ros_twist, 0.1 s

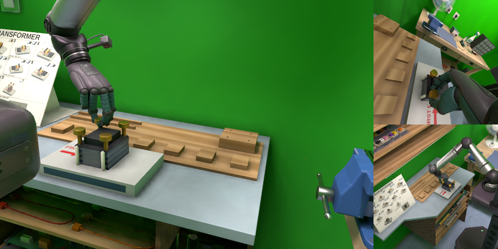R 486 67 107, 0 0 -100, -37 -93 0, 16, tips 14 30 124, 24 61 125, 6 61 125, -10 43 56, -22 41 51. Base. Camera -102 -341 361, 89 29 -34, 33 -94 6

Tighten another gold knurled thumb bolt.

twist: {linear: {x: 0.000, y: 0.000, z: 0.000}, angular: {x: 0.00, y: 0.03, z: -2.12}}
gripper: {position: 0.001}
thumb: {thumb_x: 0.000, thumb_y: 0.000, thumb_z: 0.000}
index: {index_x: 0.000, index_y: 0.000, index_z: 0.000}
middle: {middle_x: 0.000, middle_y: 0.000, middle_z: 0.000}
ring: {ring_x: 0.000, ring_y: 0.000, ring_z: 0.000}
little: {little_x: 0.000, little_y: 0.000, little_z: 0.000}
cmd_vel: {linear: {x: 0.000, y: 0.000}, angular: {z: 0.00}}
